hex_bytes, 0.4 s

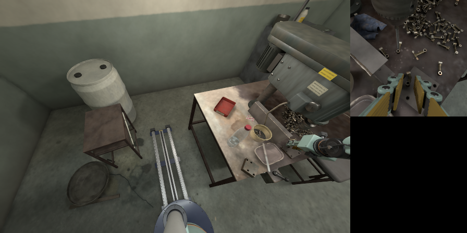R 808 775 286, 29 88 37, 79 0 -61, 27. Base. Camera 840, 0 83 56, 100 0 0

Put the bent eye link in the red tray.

7DE7FE861800800800D8B800800800
